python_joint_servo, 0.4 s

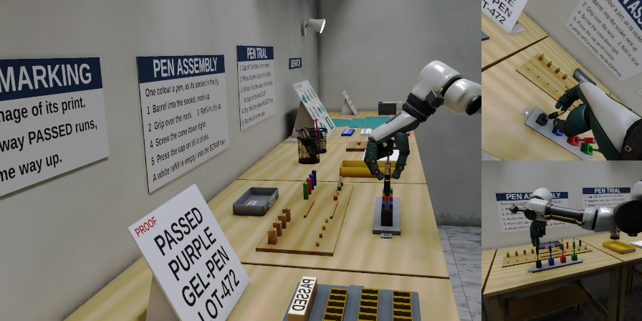R joints 25 -4 77 -33 -80 54, 548 -281 131, -1 1 -100, 59 -80 -1, 18, tips 14 30 124, 24 62 126, 6 62 126, -10 41 59, -22 40 54. Torso joints 457. Base. Camera 1478 355 394, -62 -76 -20, -77 64 -5
arm.servo_j([0.441, -0.071, 1.343, -0.581, -1.404, 0.939])
arm.gripper.move(0.018)
arm.move_thumb(0.014, 0.030, 0.124)
arm.move_index(0.024, 0.062, 0.126)
arm.move_middle(0.006, 0.062, 0.126)
arm.move_ring(-0.010, 0.041, 0.059)
arm.move_little(-0.022, 0.040, 0.054)
torso.move(0.457)
base.move(0.000, 0.000, 0.000)

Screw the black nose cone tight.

arm.servo_j([0.346, 0.131, 1.578, 0.103, -1.284, 0.044])
arm.gripper.move(0.015)
arm.move_thumb(0.015, 0.032, 0.124)
arm.move_middle(0.006, 0.062, 0.125)
arm.move_ring(-0.010, 0.040, 0.065)
arm.move_little(-0.022, 0.039, 0.058)
